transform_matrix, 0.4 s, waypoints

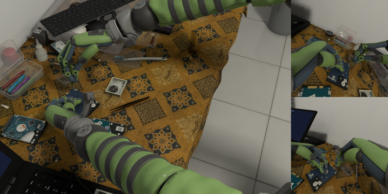R 935 10 798, 25 51 -82, 87 26 43, 0, tips 13 38 145, 22 47 143, 5 52 144. L 915 59 759, 23 -79 -57, -95 -30 4, 0, tips 15 -31 146, 21 -51 144, 1 -33 81. Camera 531 489 1453, 24 -58 -78, -92 -38 0
right matrix: -0.432 0.866 0.253 0.935 0.822 0.261 0.507 0.010 0.372 0.427 -0.824 0.798; gripper: 0.000; thumb: 0.013 0.038 0.145; index: 0.022 0.047 0.143; middle: 0.005 0.052 0.144
left matrix: 0.202 -0.952 0.229 0.915 -0.535 -0.303 -0.789 0.059 0.821 0.037 -0.570 0.759; gripper: 0.000; thumb: 0.015 -0.031 0.146; index: 0.021 -0.051 0.144; middle: 0.001 -0.033 0.081

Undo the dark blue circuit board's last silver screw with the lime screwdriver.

right matrix: -0.535 0.825 0.184 0.934 0.765 0.381 0.519 0.010 0.358 0.418 -0.835 0.798; gripper: 0.001; thumb: 0.014 0.055 0.143; index: 0.021 0.042 0.141; middle: 0.005 0.038 0.136
left matrix: 0.201 -0.953 0.228 0.915 -0.538 -0.302 -0.787 0.059 0.818 0.035 -0.574 0.757; thumb: 0.011 -0.030 0.145; index: 0.020 -0.050 0.144; middle: 0.000 -0.034 0.081
